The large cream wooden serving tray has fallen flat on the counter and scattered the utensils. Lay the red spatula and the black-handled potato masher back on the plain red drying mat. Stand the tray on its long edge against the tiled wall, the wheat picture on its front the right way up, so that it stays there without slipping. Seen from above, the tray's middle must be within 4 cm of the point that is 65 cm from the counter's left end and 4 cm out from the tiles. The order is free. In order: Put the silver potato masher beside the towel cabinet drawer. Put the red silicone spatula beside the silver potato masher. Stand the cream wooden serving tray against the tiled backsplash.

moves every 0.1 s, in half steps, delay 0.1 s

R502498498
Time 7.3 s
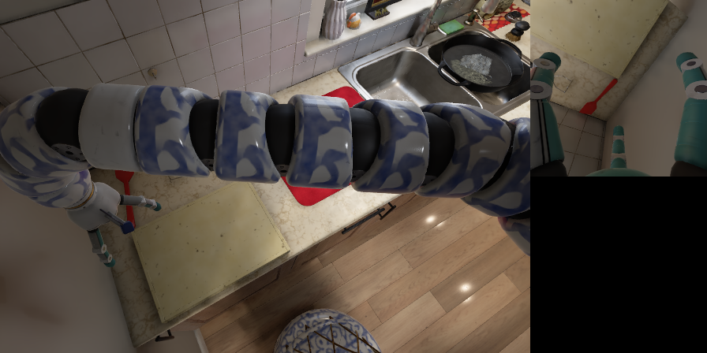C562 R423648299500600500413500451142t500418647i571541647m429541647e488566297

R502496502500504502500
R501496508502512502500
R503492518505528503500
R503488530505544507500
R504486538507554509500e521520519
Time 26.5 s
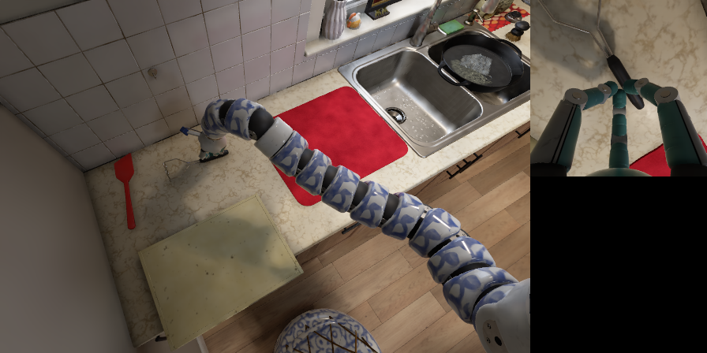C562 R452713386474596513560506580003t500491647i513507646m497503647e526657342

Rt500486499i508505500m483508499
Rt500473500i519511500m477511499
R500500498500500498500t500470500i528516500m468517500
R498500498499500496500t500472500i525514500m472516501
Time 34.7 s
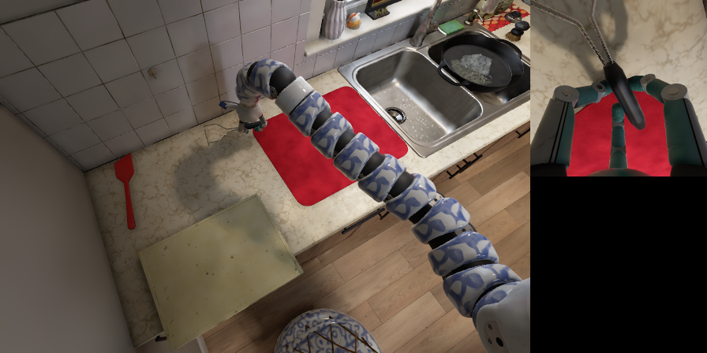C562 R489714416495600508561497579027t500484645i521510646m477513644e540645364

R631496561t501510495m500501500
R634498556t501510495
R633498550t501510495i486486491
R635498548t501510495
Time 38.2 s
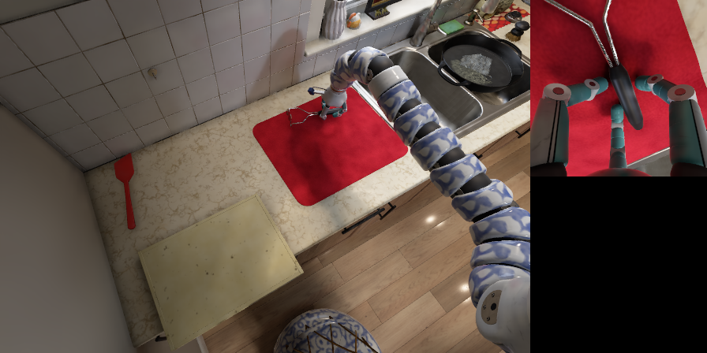C562 R565724442495600508561497579040t500476645i525518647m474513644e598649377

R501486496i500499500m503499501
R501476496
R500458498e505464505
R498440498m501500500
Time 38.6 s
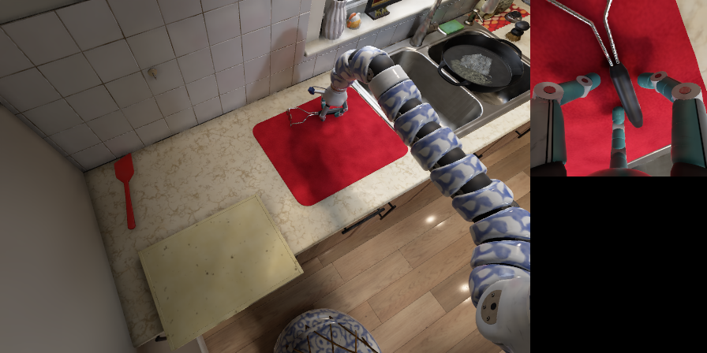C562 R565723442496600508561497579054t500466646i530518646m469517647e598648377

R498426498i500499500e503430506
R497426496
R499438496
R500452498
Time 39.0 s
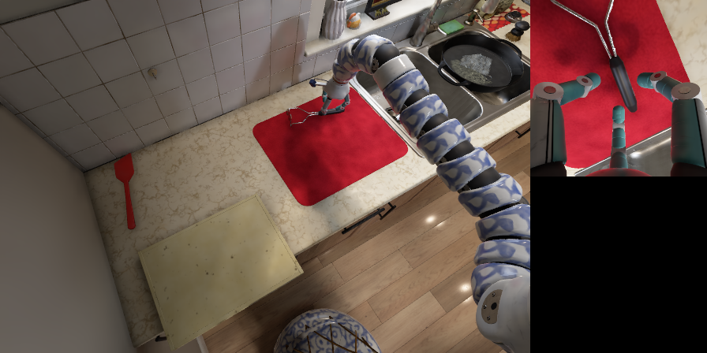C562 R565713442495600508561496579052t500466646i530517646m471517647e599639378

R499472496
hold
hold
hold
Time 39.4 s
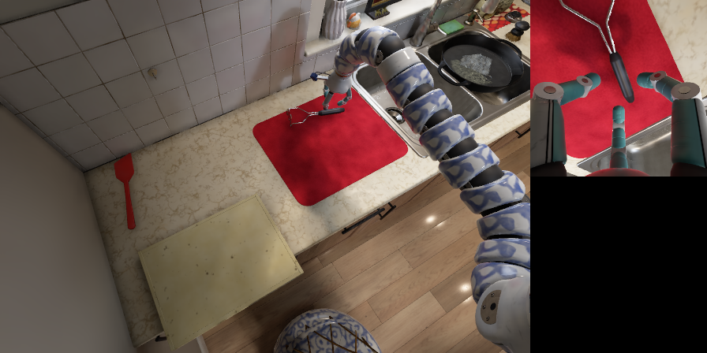C562 R565707442495600508561497579052t500466646i530517646m471517647e599636378

hold
hold
R502498498
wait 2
Rt500504501i499500501m501500501
Rt500519502i493498503m500500505
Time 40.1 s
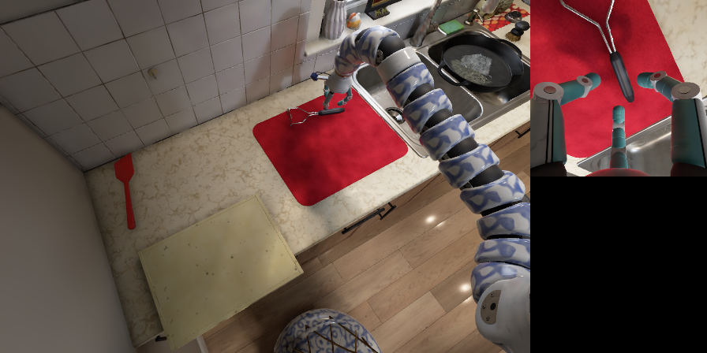C562 R565707442495600508561497579052t500466646i530517646m471517647e599636378

Rt500540499i489497508m509494507
Rt500554488i487496507m513491507
Rt500548480i489497504m514491504
Rt500527485i491497501
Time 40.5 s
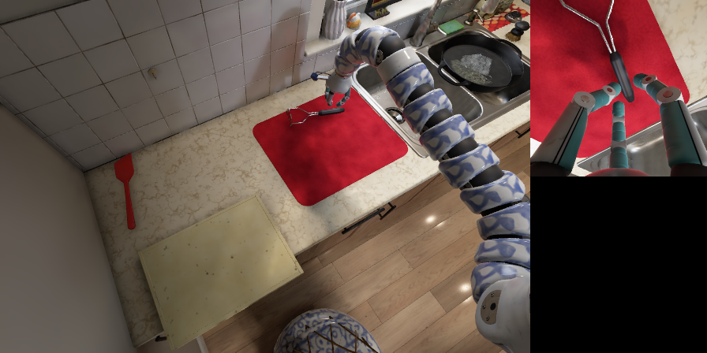C562 R565707442495600508561497579024t500504647i522516654m475514655e599636378

Rt500511492i494498500
Rt500501500i496498499m502499499
Rt500494504i490493490m505498492
Rt500481512i497495476m504498477
